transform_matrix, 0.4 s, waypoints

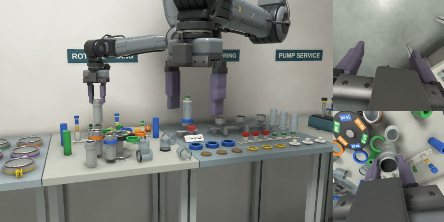R 254 -411 216, 0 0 -100, 59 -81 0, 37. L 505 295 301, 0 0 -100, 0 -100 0, 94. Base. Camera 957 655 394, -71 -68 -18, -69 72 0
right matrix: 0.806 0.592 0.003 0.254 0.592 -0.806 0.000 -0.411 0.002 0.002 -1.000 0.216; gripper: 0.037
left matrix: 1.000 0.001 0.000 0.505 0.001 -1.000 0.000 0.295 0.000 0.000 -1.000 0.301; gripper: 0.094
base: 0.000 0.000 0.000

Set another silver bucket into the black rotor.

right matrix: 0.754 0.656 0.001 0.238 0.656 -0.754 -0.004 -0.385 -0.002 0.004 -1.000 0.199; gripper: 0.031
left matrix: 1.000 0.001 0.000 0.505 0.001 -1.000 0.000 0.294 0.000 0.000 -1.000 0.301
